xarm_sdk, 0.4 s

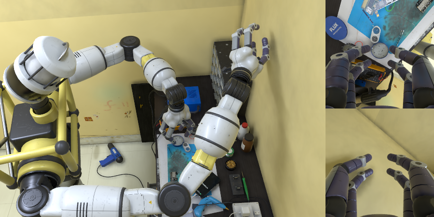R 1035 104 671, 57 82 9, -53 28 80, 51, tips 29 -39 235, 29 38 234, -29 38 234, -29 -38 234. L 662 95 76, -1 -1 -100, -93 -37 1, 61, tips 29 44 235, 29 -43 234, -29 -44 234, -29 43 234. Camera 437 -926 1488, 10 66 -75, 98 -21 -6
right.set_servo_cartesian([1035.2, 103.8, 671.1, 83.9, 36.1, 141.6])
right.set_gripper_position(216)
right.move_thumb(29.5, -38.5, 234.8)
right.move_index(29.5, 38.2, 234.5)
right.move_middle(-29.5, 38.2, 234.5)
right.move_ring(-29.5, -38.2, 234.4)
left.set_servo_cartesian([662.2, 94.8, 76.1, 179.3, -0.5, -68.3])
left.set_gripper_position(259)
left.move_thumb(29.5, 43.9, 234.6)
left.move_index(29.5, -43.0, 234.3)
left.move_middle(-29.5, -43.8, 234.3)
left.move_ring(-29.5, 43.1, 234.4)

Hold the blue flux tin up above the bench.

right.set_servo_cartesian([1035.2, 103.9, 671.1, 83.9, 36.1, 141.7])
right.set_gripper_position(219)
right.move_thumb(29.5, -39.3, 234.6)
right.move_index(29.5, 38.6, 234.6)
right.move_middle(-29.5, 38.7, 234.6)
right.move_ring(-29.5, -38.6, 234.5)
left.set_servo_cartesian([662.2, 94.2, 41.7, 178.2, -2.0, -68.3])
left.move_thumb(29.5, 43.6, 234.0)
left.move_index(29.5, -44.3, 234.4)
left.move_middle(-29.5, -44.3, 234.4)
left.move_ring(-29.5, 43.5, 234.5)
